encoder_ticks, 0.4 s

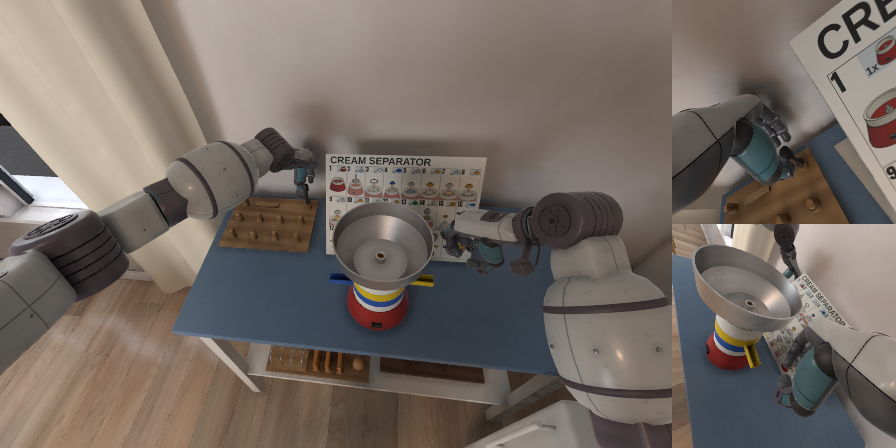R joints 7 44 24 115 66 -85 -25, 515 -497 217, -1 0 -100, 87 49 -1, 4, tips 24 41 133, 27 76 135, 9 54 92. L joints 81 1 -79 46 43 -50 40, 916 -147 117, 2 0 -100, -97 26 -2, 35, tips 21 -30 153, 34 -85 154, 9 -86 154. Torso joints 540. Base. Camera 147 -222 810, 65 -1 -76, -8 -99 -6
2126,2545,2324,3353,2797,1085,1762,4,24,41,133,27,76,135,9,54,92,2968,2061,1145,2574,2540,1481,2504,35,21,-30,153,34,-85,154,9,-86,154,540,0,0,2048

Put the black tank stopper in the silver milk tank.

2126,2545,2324,3353,2798,1085,1762,3,24,42,133,27,76,135,9,54,92,2963,2059,1144,2566,2535,1489,2503,34,21,-30,153,34,-85,154,9,-85,154,540,0,0,2048
